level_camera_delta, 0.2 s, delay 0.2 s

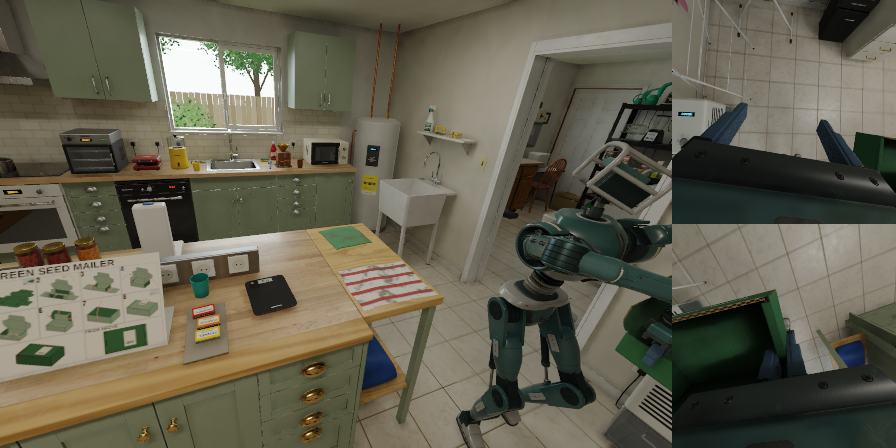R 898 600 538, -1 100 1, -97 -1 -23, 9. L 1325 507 582, 11 87 -49, -97 -1 -22, 98. Base. Camera 770, 3 42 91, 100 -6 0

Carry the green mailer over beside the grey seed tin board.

R500500499500500500491 L500500499 B580492392
